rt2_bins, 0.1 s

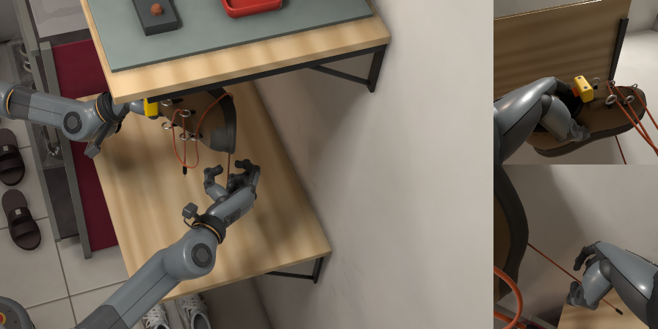R 696 -136 261, 17 98 -7, 98 -17 -2, 11, tips 17 26 107, 26 65 108, 6 44 74, -13 40 67. L 627 -46 399, 88 -47 4, -9 -24 -97, 58, tips 18 -9 124, 27 -81 125, 6 -85 125, -16 -88 121. Camera 323 -1005 1558, 25 53 -81, 93 -36 5

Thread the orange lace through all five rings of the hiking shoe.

0 129 131 128 128 128 128 229 128 128 128 128 128 128 128 128 128 128 128 128 128 128 128 128 128 128 142 128 128 128 128 128 128 128 128 128 128 128 128
